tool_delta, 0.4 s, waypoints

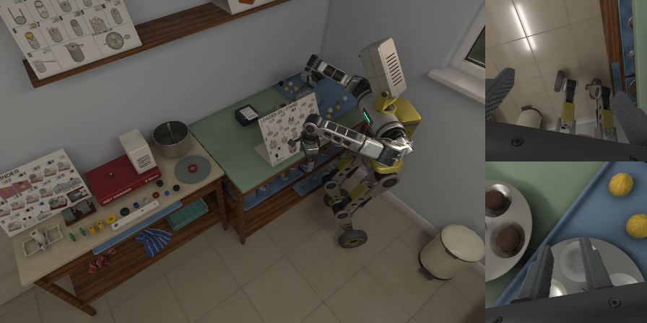R 380 1266 1719, -60 80 6, 11 1 99, 31. L 249 989 843, 0 100 0, -12 0 99, 110. Base. Camera 2154, -2 76 64, 100 3 0

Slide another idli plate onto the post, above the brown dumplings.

R456645479468498541500 L500500500 B500500500
